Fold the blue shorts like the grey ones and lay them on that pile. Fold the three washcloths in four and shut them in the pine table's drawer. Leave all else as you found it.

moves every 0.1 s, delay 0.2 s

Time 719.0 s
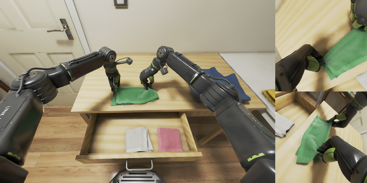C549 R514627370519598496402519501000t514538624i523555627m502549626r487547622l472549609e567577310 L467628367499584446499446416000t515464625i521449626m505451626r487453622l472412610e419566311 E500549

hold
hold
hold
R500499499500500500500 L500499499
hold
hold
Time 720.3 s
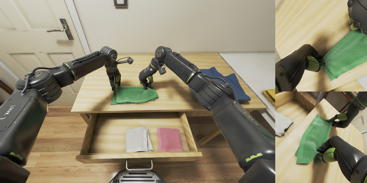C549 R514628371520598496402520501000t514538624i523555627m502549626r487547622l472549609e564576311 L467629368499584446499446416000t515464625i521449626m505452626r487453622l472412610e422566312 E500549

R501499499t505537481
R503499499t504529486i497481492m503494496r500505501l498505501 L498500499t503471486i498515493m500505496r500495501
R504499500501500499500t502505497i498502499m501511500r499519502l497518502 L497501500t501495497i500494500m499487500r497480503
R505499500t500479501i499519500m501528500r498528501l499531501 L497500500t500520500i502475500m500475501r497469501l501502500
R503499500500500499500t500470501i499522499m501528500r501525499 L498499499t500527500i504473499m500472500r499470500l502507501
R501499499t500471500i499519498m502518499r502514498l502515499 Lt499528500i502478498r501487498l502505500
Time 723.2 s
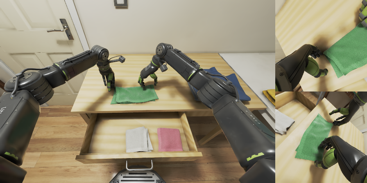C549 R516624372524597496403524500057t515511624i521583626m504582626r488583621l472585609e564574312 L457627370500585448499448415056t515489624i521418625m504418625r488417621l473419611e416566310 E500549

R501489497501500503500 L498487495507507497500
R501489496501500503500 L498484493507507496500
R501489495500500504500 L498483493507507496500
R501489495500500504500 L499483493507507497500
R500490495501500503500 L500485494507507497500
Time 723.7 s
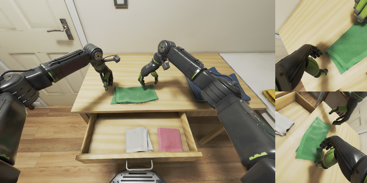C549 R516619371519598498402519501057t515511624i521583626m504582626r488583621l472585609e568574311 L454621368499591459486460410056t515489624i521418625m504418625r488417621l473419611e405564305 E500549

R500492495501500503500 L500487495507507496500
R500494495500500503500 L500491497506509496500e489497493
R500495495500500503500 L501495498504512497500
R500496495501500502500 L502496499503513498500
R500497495 L502496499502513497500
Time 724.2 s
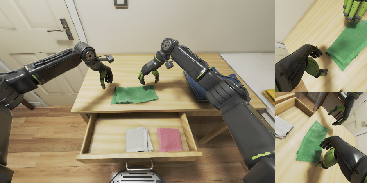C549 R516615369514599499401514501057t515511624i521583626m504582626r488583621l472585609e572575310 L454616367499595470469472409056t515489624i521418625m504418625r488417621l473419611e398563301 E500549

R500497495501500501500 L503496499502514497500
R499496494501500502500 L503497498502514497500
R499496494501500502500 L505497499502513497500
R499497494501500502500 L505497499502513497500
R499497494501500502500 L506497499503514498500
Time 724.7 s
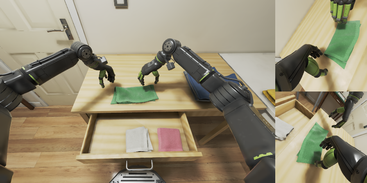C549 R515614367511599500401511501057t515511624i521583626m504582626r488583621l472585609e575576309 L455614367497597474447477418056t515489624i521418625m504418625r488417621l473419611e397564300 E500549

R499497494501500502500 L506497500503513498500
R499497494 L507497500502513497500
R499497494501500501500 L508497500502514497500
R499498493501500502500 L508497500502514497500
R498498493501500502500 L508497500502513497500
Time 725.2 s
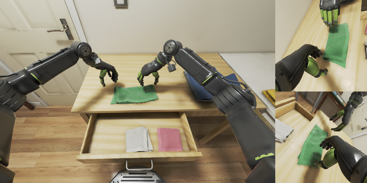C549 R514613365508600502400508501057t515511624i521583626m504582626r488583621l472585609e577577307 L458614368496598479427483433056t515489624i521418625m504418625r488417621l473419611e399566301 E500549

R498498493501500502500 L509497501503513497500
R498497493 L510498501503513498500
R498498492501500501500 L510498501502513498500
R498498492501500502500 L511498502502513497500
R498498492501500502500 L511498502503514497500e514499508
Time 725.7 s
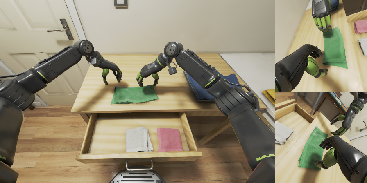C549 R513613361505600504400505501057t515511624i521583626m504582626r488583621l472585609e580579306 L463613369496599485412489454056t515489624i521418625m504418625r488417621l473419611e403568303 E500549

R497498492501499502500 L512498502503514497500
R497498492 L512498504502513497500
R497499492501500501500 L513499504502513498500
R497499492501500502500 L514498504503513498500
R497499492501500502500 L514498504503513497500
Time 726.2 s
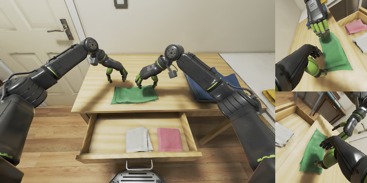C549 R511612358503600506400503501057t515511624i521583626m504582626r488583621l472585609e582581304 L469613371499599489403496477056t515489624i521418625m504418625r488417621l473419611e411568307 E500549

R498499493 L509499503502510498500
Re502497501 L504499500
hold
hold
hold
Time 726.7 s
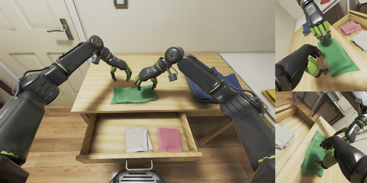C549 R510612355501600507400501501057t515511624i521583626m504582626r488583621l472585609e585582303 L474612373500600493400500494056t515489624i521418625m504418625r488417621l473419611e419568310 E500549

hold
R496502498500499501500t500502500m500499500r500497500l500497500 L504502499t500498500i500501500r500503500l499499498
R492505496500498501500t501508500i500497500m500498500 L509505499500499499500t500493500i500504500m500502500
R488509495500497502500t500503500m500497500 L514509499500499498500t500497500i500503500m500503500l499496498
R485512494500496502500t500507500i500496500 L517511499500500498500t500493500i500504500l500499499
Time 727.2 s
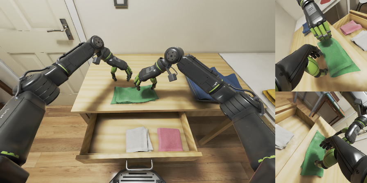C549 R509613355500600507400500500055t515512624i521582626m504582626r488582621l472583609e584582303 L475613373500600493400500493055t515488624i521418625m504418625r488418621l473419611e420568311 E500549

R484513495500496502500t500498500i500499500 L518513499500500498500t500501500i500501500m500501500l500501500
R485514496501497502500t500498500 L518514499
R485514498501498501500 L518514498501500499500i500499500
R485514498 L517514497
R486513498 L515514497
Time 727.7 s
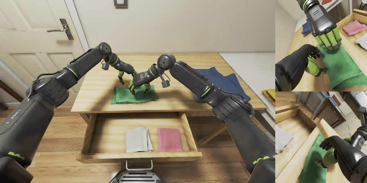C549 R501621353496600507400497493049t515515624i521579626m504580626r488580621l472582609e580586303 L485620373503600493400503493049t515485624i521422625m504421625r488420621l472418609e425572311 E500549

R489513498 L513512497
R492509499 L510509497
R494506499 L507506497
R497503499 L504503498
hold
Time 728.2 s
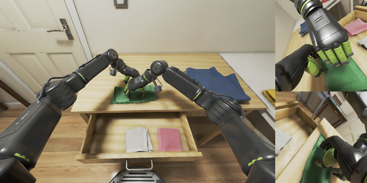C549 R494627353496600507400497493050t515515624i521579626m504580626r488580621l472582609e574589303 L492627372504600493400503493050t515485624i521421625m504421625r488420621l472418609e431576311 E500549

hold
hold
R500501499 L499500499
R500504499 L499503498
R499505499 L500505498
R499504499500500501500 L500504498
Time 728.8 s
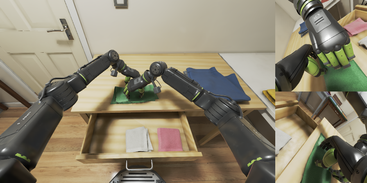C549 R494629353496600507400497493050t515515624i521579626m504580626r488580621l472582609e574590303 L492629372504600493400503493050t515485624i521421625m504421625r488420621l472418609e432577311 E500549

R500504499 L500504498e502499501
R501504499 L500504498
L499502499
R500500499
hold
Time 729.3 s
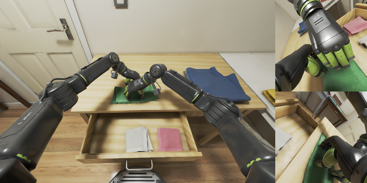C549 R494631353495600507400496493050t515515624i521579626m504580626r488580621l472582609e573592302 L492631372504600493400503493050t515485624i521421625m504421625r488420621l472418609e432577311 E500549

hold
R500500499 L500500498
R500502499 L500501498
R500503499 L500503499
R500503499 L500504499t500501501
R500504500t500499500 L500504498
hold
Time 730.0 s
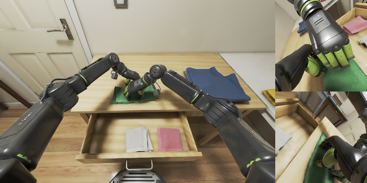C549 R494632353495600507400496493050t515515624i521579626m504579626r488580621l472582609e573592302 L492632372504600493400503493050t515485624i521421625m504421625r488420621l472418609e432577311 E500549

Lt500501500
R500504499
L500504498
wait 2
Rt500505501i500495500m500495500r500495500l500495500 Lt500495500i500505500m500504500r500505500l500504500
hold
Rt500505500i500495500m500494500r500495500l500495500 L500504499i500505500m500505500r500505500l500504500
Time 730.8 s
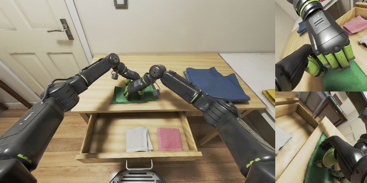C549 R493633353496600507400496493050t515514624i521579626m504579626r488580621l472582609e573592303 L493632373504600494400503493050t515486625i521421625m504421625r488420621l472418609e433577312 E500549

Ri500494500m500494500r499495500l500495500 L500505499t501495500i500505500m500505500r500505500l500504500
Rt500506500i500494500m500494500l500495500 Li500505500r500505500l500504500
Rt500505500i500494500m500494500r500495500l500495500 L500504498t500495500i500505500m500504500r500505500l500504500
Rt500505500i500494500m500494500r500495500l500495500 Lt500494500i500505500m500504501r500505500l500504500
Rt500506500i500494500m500494500r500495500l501495500 Lt500494500i500505500m500504501r500505500l500505500
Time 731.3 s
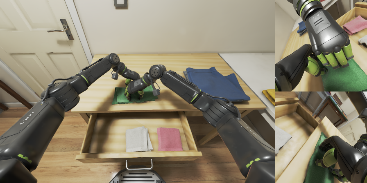C549 R494633354496600507400496493040t515516625i521571626m504571626r487572621l472573609e573592303 L493632373504600494400503493042t515485625i521428625m504428625r488427621l472425609e433577312 E500549

R500504499t500506500i500494500m500494500r500495500l501495500 Lt500493500i500506500m500505500r500505500l500505500
Rt500507500i500494500m500494500r500495500l500495500 Lt500493500i500506500m500505500r500505500l500505500
Rt501508499i500493499m500493499r500495500l500495500 L499504499t500493500i500506500m500505500r500505500l500506500
R500504499499500500500t501508499i500493499m500493499r500495500l500495500 Lt500492499i500506499m500505500r500505500l500506500
Rt501508500i500494500m500494500r500495500l500495500 Lt500492499i500507499m500505500r500505500l500506500
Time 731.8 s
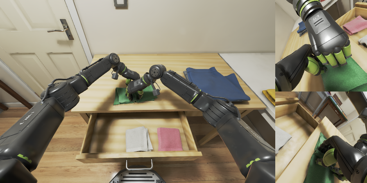C549 R493632354496600507400496493027t514520625i521563626m504562626r487565621l473565609e573592303 L493632373504600494400503493030t515480625i521436626m504434625r488435621l472432609e433577312 E500549

Ri500495500m500494500r500495500l500495500 L500504498t500492499i500506500m500505500r500505500l500506500
Rt501502500i500494500m500494500r500495500l500495500 Li500505500m500505500r500505500l501506500
Ri500493499m500493499r500495500l500495500 Lt500493500i500506500m500505500r500505500l501506500
Ri500492499m500493499r500495500l500495500 Lt500498500i500507500m500505500r500505500l500506500
Ri500492498m500493499r500495500l500495500 Li500507499m500505500r500505500l500506500
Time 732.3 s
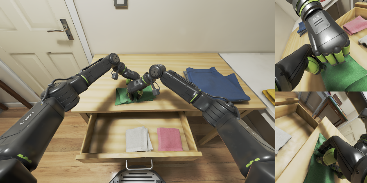C549 R493632354495600507400496493015t514525625i521556626m504554626r487557622l472557609e572592303 L493632373504600494400503493017t515474625i521443626m504441625r488443622l472442610e433577312 E500549

Rt501514498m500496498r500493500l500495500 Li500508498m500506500r500505500l500505500
Rt503529492i499488495m501493496 Lm500506499r500505500
Rt505540484i498482491m501490493 Lt500495499i500503499m500502499r500504500
Rt505541482i497480490m501488493 Lt501480495i499509497m500504498
Lt503467489i498515493m501507496
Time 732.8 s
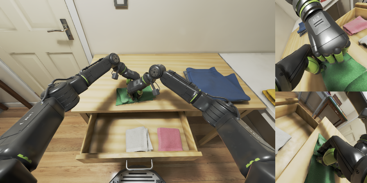C549 R493632354495600507400496493006t514528625i522549625m504550626r487549622l472550609e572592303 L493632373504600494400504493011t515475625i522450626m504447626r487451622l472450610e433578312 E500549

Rm502487493 Lt505459482i497520490m501510495
R501505498i497480490m498486493 Lt505461482i498521490m501511495
Rt505539482i497479490
L499504499
Rt505540482i497479489 Lt505462483i498522489m500511495
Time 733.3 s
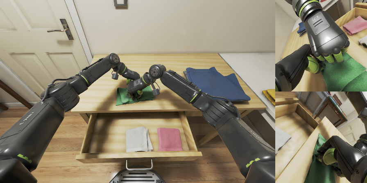C549 R493632354495600507400496493004t514530624i521549625m504550626r487549623l472549609e572592303 L493632373504600494400504493004t514469624i521451625m504448625r487452622l472451610e433578312 E500549

R501505498
R500505498 Lt505462482m501511495
L499505499t505461482m502511495
L500505499
R500505497
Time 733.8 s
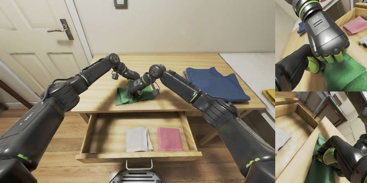C549 R493632354495600507400496493004t514530625i521549625m505550627r487549623l472549609e572592303 L493632373504600494400504493004t515468624i521450625m503449625r487452622l472451610e433578312 E500549

L500504498
R500504498
L500504499
R499505497
L501504498
R499504498
hold
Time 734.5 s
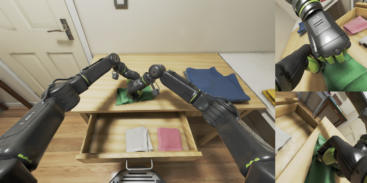C549 R493632354495600507400496493004t514530625i521549625m505550627r487549623l472549609e572592303 L493632373504600494400504493003t515468624i521450625m504449625r487452622l472451610e433578312 E500549

L501503499
hold
hold
L500504498
R500505498
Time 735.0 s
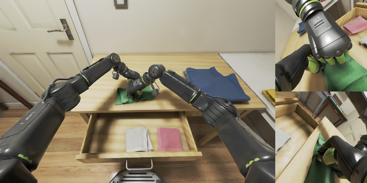C549 R492632354495600507400496493004t514530625i521549625m505550627r487548622l472549609e572592303 L494632373504600494400503493003t515468624i521450625m504449625r487452622l472451610e434577312 E500549

hold
hold
R500494497 L500493499
R500482497 L500482499
R499472498 L500472498m500511494
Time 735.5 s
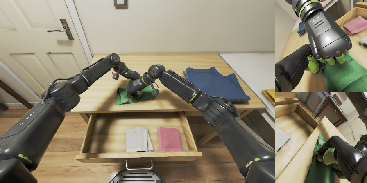C549 R492632354495600507400496493004t514530625i521549625m505550627r487548622l472549609e572592303 L494632373504600494400503493003t515468624i521450625m504449626r487452622l472451610e433577312 E500549

R499465498 L499465497
R499463497 L499462497
R499463497500501500500 L499463497500501500500m503511495
R498465496 L498466496
R497469494500501500500 L497469494500502500500t505461482e494484502
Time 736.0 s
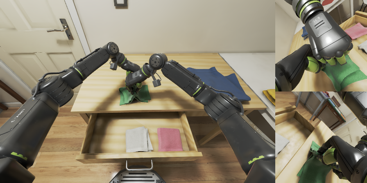C549 R492614352495600507400496494004t514531625i521549625m505551627r487548622l472549609e573585306 L493614371504600493400503493002t515467624i521450626m502450625r487452622l472451610e429570313 E500549

R490471487500502500500 L492471488500502500500e485486499
R485473481 L487474481500502500500
R481481476500502500500 L482481477500502500500t505461481
R479489475500502500500 L480488475500502500500
R479495474500502500500 L480495474499502500500
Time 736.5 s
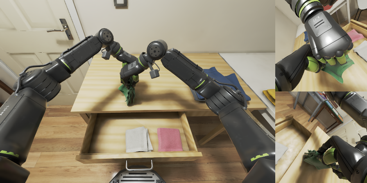C549 R486600345496600507400496497004t514531625i521549625m505551627r487548622l472549609e572580308 L488600364503600494400503497002t515467625i521449626m502451626r487453622l472451610e418565311 E500549

R480497474500502500500e492499502 L481499474499502499500
R480499473 L480500474
R479499472499501500500 L479500473500502500500
R478500472499501500500 L479500473
R478499472500502500500 L479500473
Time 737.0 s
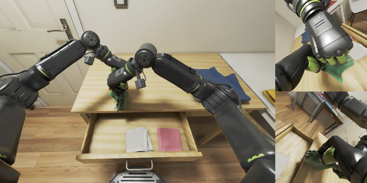C549 R476599333496600507400496500004t514531625i521549625m505551627r487548622l472549609e568580309 L478599352504600493400504499002t515467625i521449626m502451626r487453622l472451610e405567305 E500549

R477499472 L478501473499502500500e475501481
R477500473500501500500 L477501474e475497480
R477500475500501500500 L477501476e476500478
R477500476500501500500 L477501477500501500500e478500478
R477502477 L476503477
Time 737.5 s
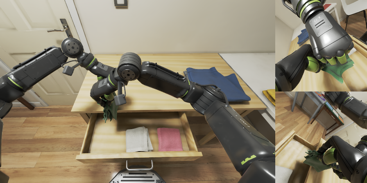C549 R462600318496600507400496503004t514531625i521549625m505551627r487548622l472549609e557581310 L465599337504600493400504502002t515467625i521449626m502451626r487453622l472451610e389567292 E500549

R476504477500501500500 L476504478500501500500
R475505478e478497500 L476506479
R476506479e480489502 L475507480500501500500
R477506481e481485503 L476508482
R479506483e483485503 L479507484m503511494
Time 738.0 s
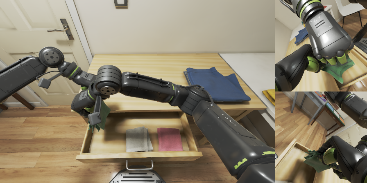C549 R450602308497600507400496504004t514531625i521549625m505551627r487549622l472549609e548581310 L453602326504600493400504504002t515467625i521449626m502451626r487453622l472451610e380567281 E500549

R484505487e486487502 L484505488
R489503491500501500500e490491501 L489504492500501500500
R495501495e494495500 L495502496
hold
hold
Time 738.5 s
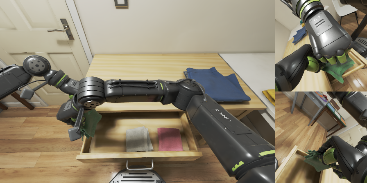C549 R440606301497600507400497505004t514531625i521549625m505551627r487549623l472549609e539574312 L444605320504600493400504505002t515467625i521449626m502451626r487453622l472451610e373566270 E500549

hold
hold
hold
hold
hold
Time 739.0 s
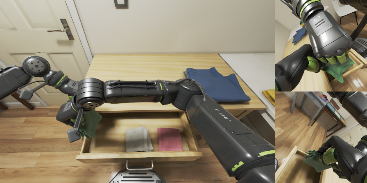C549 R440606301497600507400496505004t514531625i521549625m505551627r487549623l472549609e539574312 L444605319504600493400504505002t515467625i521449626m502451626r487453622l472451610e373566270 E500549

hold
hold
R498499499500500504500e502501500 L498499500500500504500
R494499498500500508500e505501501 L494500500500500508500
R492500498500500511500e507502501 L491501500501500511500
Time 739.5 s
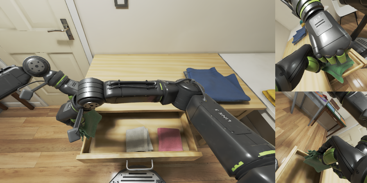C549 R440606301496600507400496505004t514531625i521549625m505551627r487549623l472549609e539574312 L443606319503600492400503505002t515467625i521449626m502451626r487453622l472451610e373566270 E500549

R489500499500500513500e507504500 L488503500501500513500
R487501498500500514500e506505499 L486504499501500514500
R486503498500500515500e505512497 L485505499500500515500
R485505498500500514500 L484507499500500514500
R484507498500500513500 L483509500501500514500
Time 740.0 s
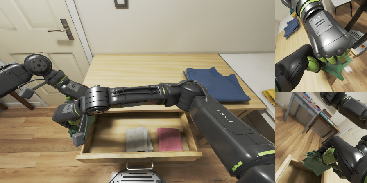C549 R433607300474596507404474505004t514532624i522550625m505551627r487549623l472549609e542575312 L436607319481598493402482505002t515467625i521450626m502451625r487453622l472451610e373564271 E500549

R487509498500500513500 L487511499501500512500
R493512498500501511500 L492513499500500511500
R498514499500501508500 L496515500500500508500
R500515499500500506500 L499516500501501505500
R501513499 L501514500501501504500
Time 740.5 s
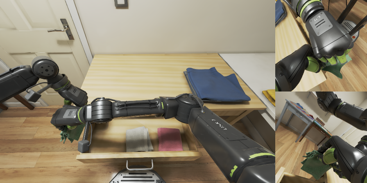C549 R425612300454589507411454505003t514533624i522550626m505552628r487549623l472549609e544588307 L428613318460591492408461504002t515467625i521450626m502451625r487453622l472451610e374564273 E500549

R501510499501500502500 L501510500
R501505499 L501505500500500501500
hold
hold
hold
